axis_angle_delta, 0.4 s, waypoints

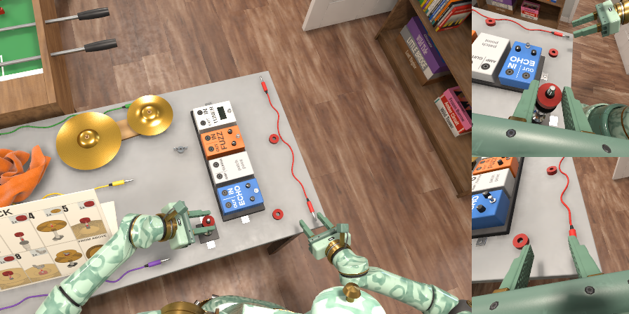R 418 -64 73, 69 44 -57, 54 -84 0, 50. L 340 241 161, 37 -73 -57, -89 -46 1, 33. Base. Camera 117 215 1204, 38 -2 -93, 17 -98 8

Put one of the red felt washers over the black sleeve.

right position: 0.0 0.0 0.0; gripper: 5.0
left position: 0.0 0.1 -1.0; rotation: -0.18 0.09 0.98 0.6; gripper: 0.0
base: 0.0 0.0 0.0
